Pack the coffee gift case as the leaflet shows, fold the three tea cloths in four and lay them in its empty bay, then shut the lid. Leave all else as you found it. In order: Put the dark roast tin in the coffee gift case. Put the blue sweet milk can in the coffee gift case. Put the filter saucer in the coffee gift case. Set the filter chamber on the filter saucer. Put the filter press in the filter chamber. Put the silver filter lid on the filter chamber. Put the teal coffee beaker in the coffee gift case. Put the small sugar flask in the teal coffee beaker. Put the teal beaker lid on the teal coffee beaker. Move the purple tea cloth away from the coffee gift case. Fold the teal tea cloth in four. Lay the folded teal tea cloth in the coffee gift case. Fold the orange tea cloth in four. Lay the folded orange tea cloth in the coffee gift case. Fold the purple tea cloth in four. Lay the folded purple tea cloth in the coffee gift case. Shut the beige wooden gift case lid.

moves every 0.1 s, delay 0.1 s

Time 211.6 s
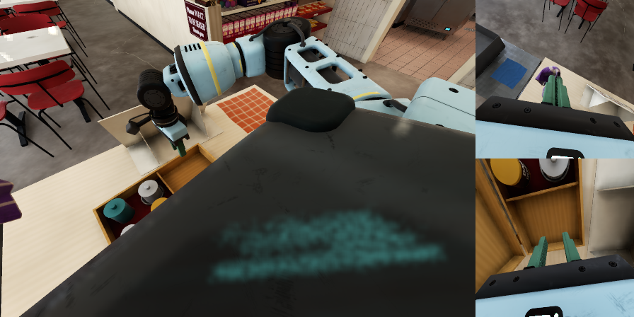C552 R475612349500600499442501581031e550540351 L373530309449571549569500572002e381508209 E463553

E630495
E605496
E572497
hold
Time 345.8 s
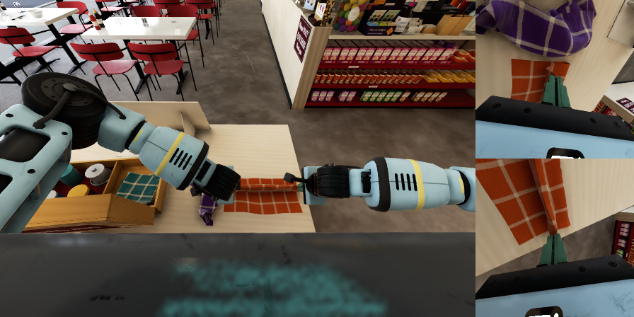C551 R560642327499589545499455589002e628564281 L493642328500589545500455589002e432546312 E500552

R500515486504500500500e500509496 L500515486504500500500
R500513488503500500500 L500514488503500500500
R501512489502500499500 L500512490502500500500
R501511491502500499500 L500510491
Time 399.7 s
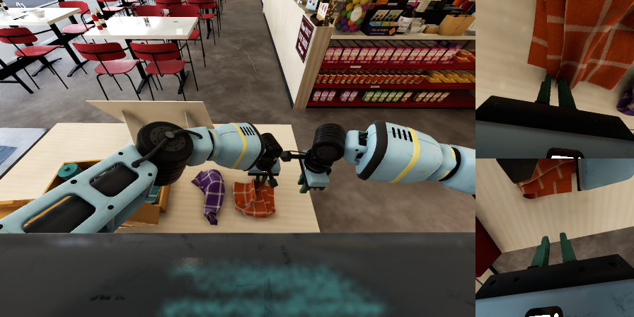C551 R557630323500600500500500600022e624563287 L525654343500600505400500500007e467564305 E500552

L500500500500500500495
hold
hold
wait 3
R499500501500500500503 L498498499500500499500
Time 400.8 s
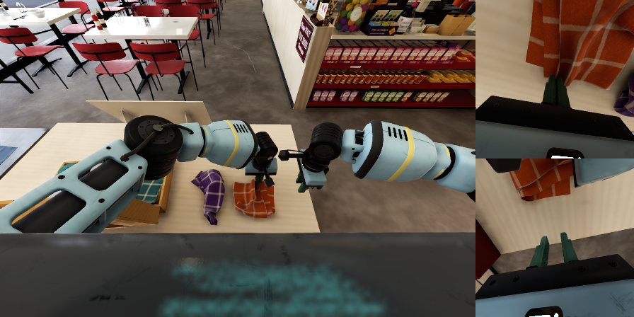C551 R555631326500600500500500600025e622563288 L522651342508600504400508500002e459561308 E500552

R491504508 L487487495498501491500
R490505509 L486486496498501490500
R489505510 L486486495498500490500
R488506510499500500500 L486487495498500491500e468490503
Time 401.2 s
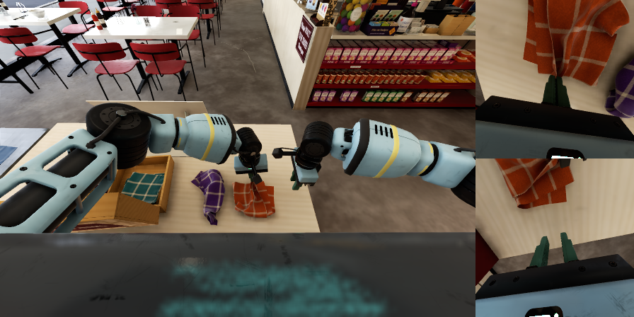C551 R551633329500600500500500600025e617565292 L517645341520598502402520500002e443556311 E500552

R486506509 L487489495498500492500
R485507509 L488492496499500494500
R483507509e483502511 L488494495500500495500
R482507509499500500500 L489495495500500495500
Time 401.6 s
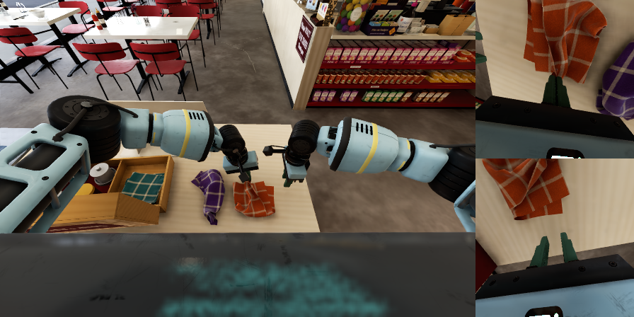C551 R543636334500600499500501600025e610567296 L511641338531595501405531500002e432553312 E500552

R482507509 L489496496500500495500
R482508508499500500500 L489497496499500496500
R482507508 L489496496499500496500
R482507508499500500500 L489496496500500496500
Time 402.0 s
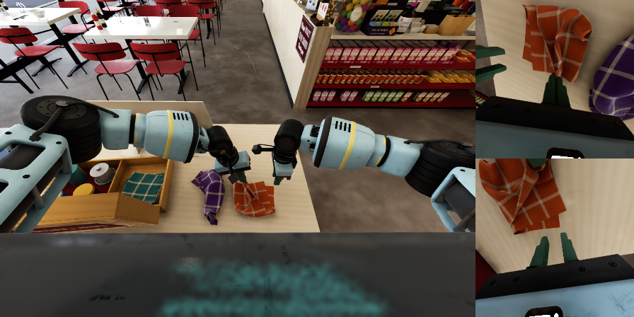C551 R536639337501600498500502600025e601569301 L507639337536593500407536500002e423553310 E500552

R483507508 L490496496500501496500
R485506507 L492497496500501496500
R488505505 L493497497500500497500
R492503504500500501500 L495498498
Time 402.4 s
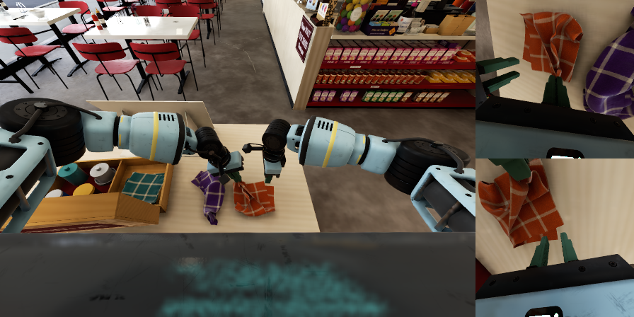C551 R530642340501600497500503600025e594571303 L503638335541591500409541500002e417553309 E500552

R494502503 L497498499500500499500
L498499499500500499500
hold
hold
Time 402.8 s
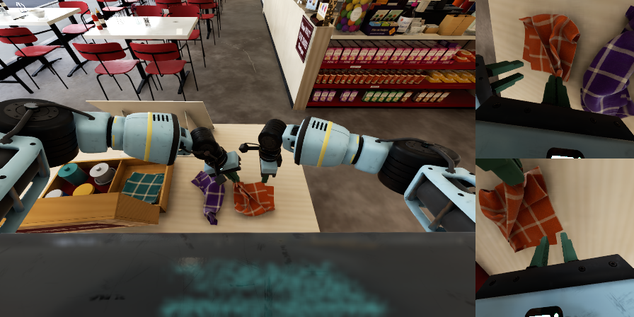C551 R528643341500600497500503600025e593571303 L502637335542591500409542500002e415553308 E500552

hold
R500503501499499500500
R499505502499497500500
R498508502500496500500
R498510501500495500500
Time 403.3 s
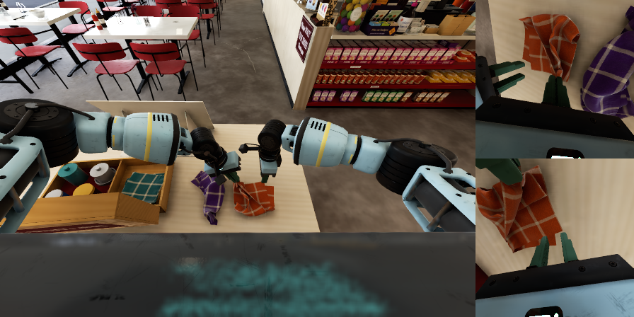C551 R528645342500600496497504600025e591572304 L502637335542591500409542500002e415553308 E500552

R498512502499494500500
R498513503499494500500
R498514503500494500500
R498513502500494500500
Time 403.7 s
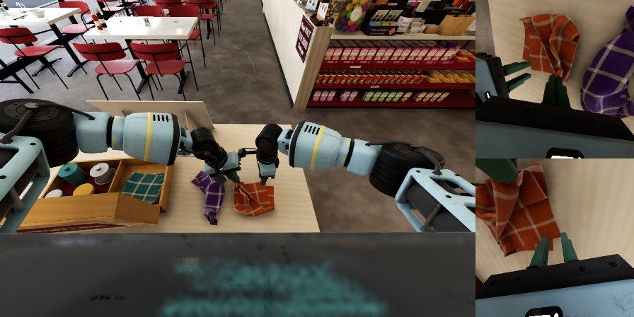C551 R527650343501600495488505599025e588575304 L502637335542591500409542500002e415553308 E500552

R499512501
R500511501
R500509500
R500506500
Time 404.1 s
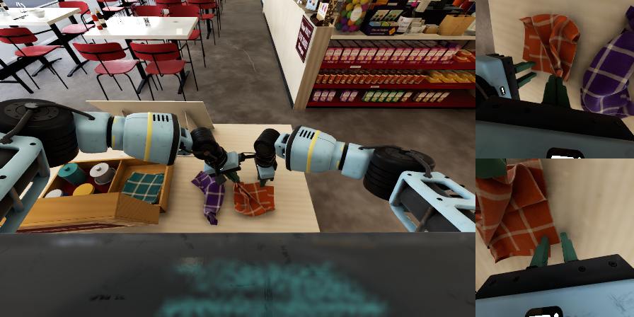C551 R527655343501600495485505599025e586577303 L502637335542591500409542500002e415553308 E500552

R500503500
hold
hold
R500502500500500500494
R500502500500500500488
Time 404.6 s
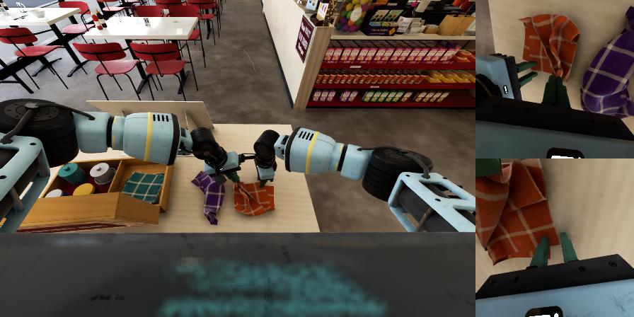C551 R527656343501600495485505599025e586577303 L502637335542591500409542500002e415553308 E500552

hold
R500502500499500500497
hold
hold
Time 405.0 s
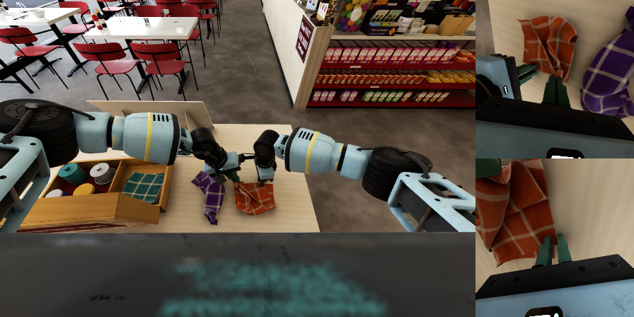C551 R526656343501600494485506599011e586577303 L502638335542591500409542500002e415553308 E500552

hold
R501502500501500500496
hold
R501503500500500500500
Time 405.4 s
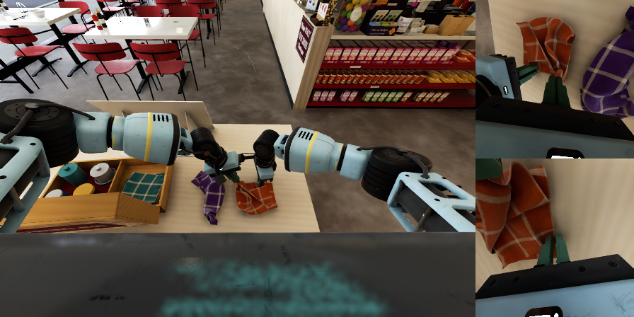C551 R526656343501600495484505599008e586577303 L502637335542591500409542500002e415553308 E500552

hold
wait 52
R502501499
R502499499e503496501
R502496500501501500500
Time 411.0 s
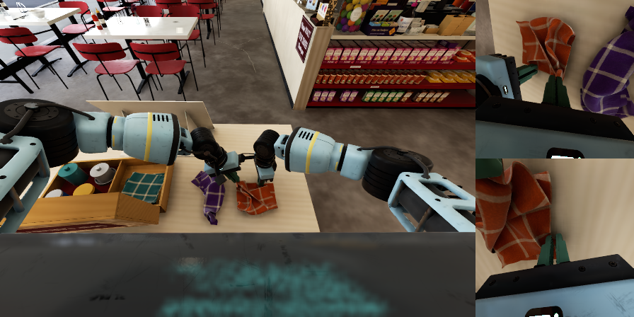C551 R527655343501600495485505599005e586577303 L502637335542591500409542500002e415553308 E500552

R502493500502501500495
R501489500
R501488500501501500500
R502488500502502500500 L500501500
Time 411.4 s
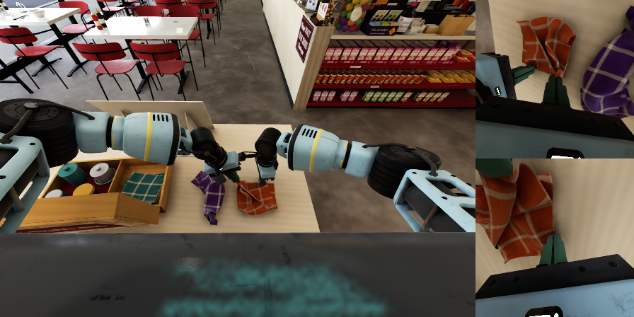C551 R527650343500600497486503599002e589574304 L502637335542591500409542500002e415553308 E500552

R502488499
R502489499501501500500
R501492500501501500500
R501494500
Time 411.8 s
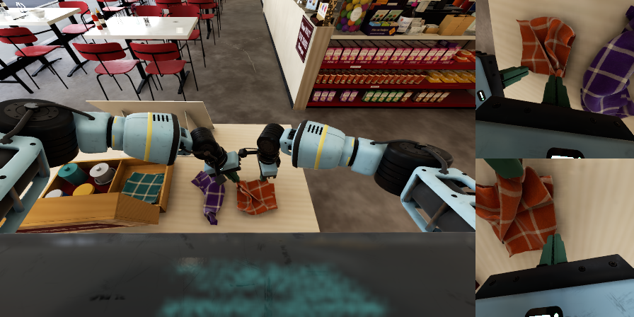C551 R528646343500600499488501599002e591572304 L502637335542591500409542500002e415553308 E500552

R501496500
R500498500
hold
hold
R500500500
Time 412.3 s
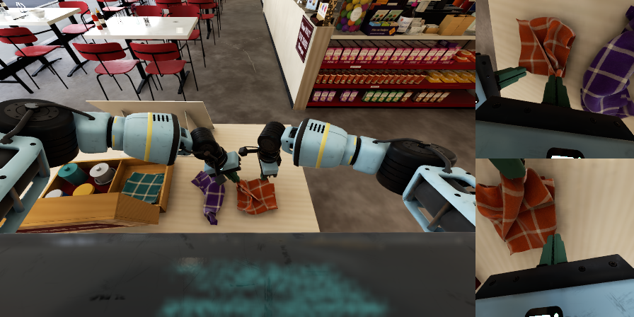C551 R528645343500600499488501599002e592572304 L502638335542591500409542500002e415553308 E500552

hold
R501498499 L500499500
R503496498501501500500 L500497499500501500500
R504494497 L499495498501502500500
R506492496 L499494498
R507490495 L499492498501502500500
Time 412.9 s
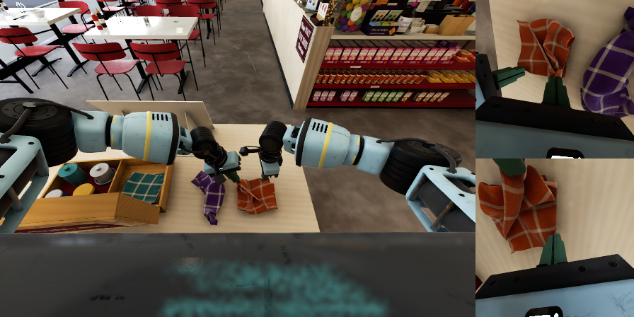C551 R529643342500600500489500599002e595571303 L501636334542591500409542502002e414552308 E500552

R508488494500501500500 L498490498501503500500
R509485493500502500500 L498489497501504500500
R510483492 L498488496502504500500
R512482491499502500500 L498486496502504500500
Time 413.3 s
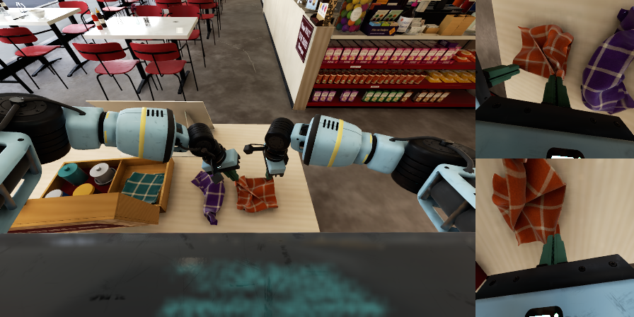C551 R533637339500600501490499600002e600568301 L501632333542591500410542507002e412549308 E500552

R513480490e517487495 L497485496502505500500
R513478490500502500500 L497484495502505500500
R514478490500502500500 L497483495502505500500
R514479489500502500500 L497484495502505500500
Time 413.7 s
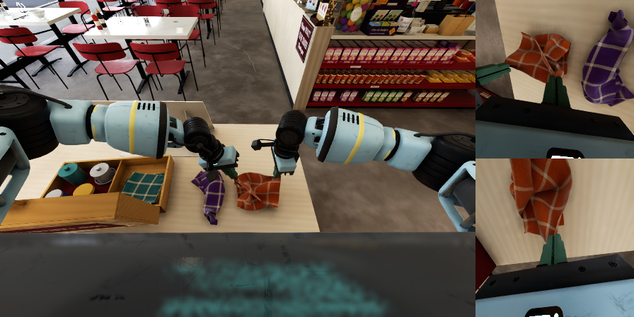C551 R539628335500600501493499600002e608563299 L500625331542591500410542515002e409544307 E500552

R514479490500502500500 L498484495502505500500
R513479490 L498483495502505500500
R512478489500502500500 L498483493502505500500
R512478488 L498482492502506500500e494486497
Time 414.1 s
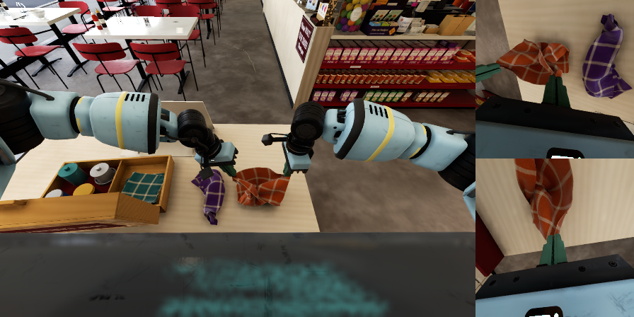C551 R545617329500600501496499600002e615558295 L498616329542591500412541524002e406540306 E500552

R512478488 L498481491503506500500
R511479488499501500500 L498479489503506500500
R510479488 L499479488503507500500
R510478488 L499479488503507500500
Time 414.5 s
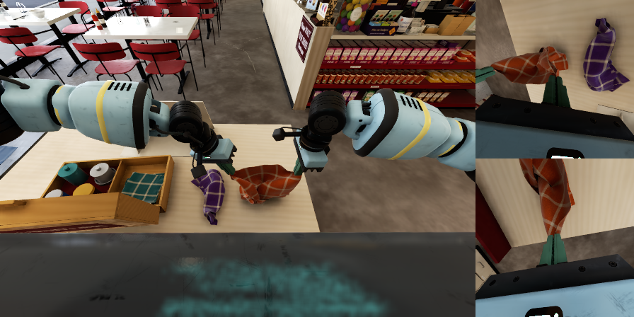C551 R550609325500600500498500600002e620554292 L498608325542591500414540533002e404534304 E500552

R510478487500501500500 L499478488503507500500
R510478487e511486491 L499478487503507500500
R510478487 L499478487503507500500
R509478487500501500500 L499478487503507500500
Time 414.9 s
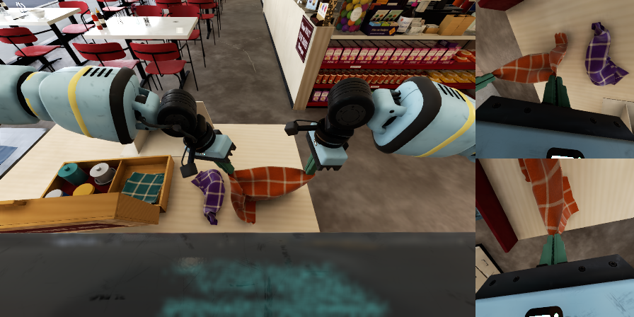C551 R554599319499600501498499600002e625548288 L497599319543590500419538544002e401529302 E500552

R509479486 L499478486503507500500
R509479485 L499479486503506500500
R508480485 L499480485502506500500
R507481484499501499500 L500481483502505500500e497486495
